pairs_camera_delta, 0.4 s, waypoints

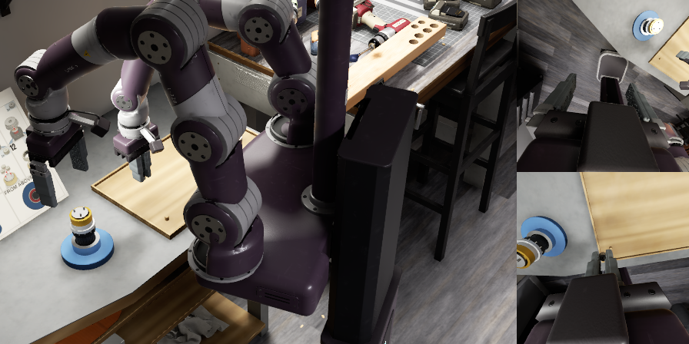R -269 3 1822, 2 76 65, 65 -51 57, 13. L -344 16 1405, 1 77 64, 36 -60 71, 94. Base. Camera 1309, -1 -77 -64

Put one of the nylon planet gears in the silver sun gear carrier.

R: position x=-96 y=+23 z=-84 rotation rx=-0.6 ry=-0.1 rz=+0.2 grip=-13 | L: position x=+0 y=+0 z=+0 rotation rx=+0.1 ry=+0.0 rz=+0.0 | base forward=+0 left=+0 turn_left=+0.0
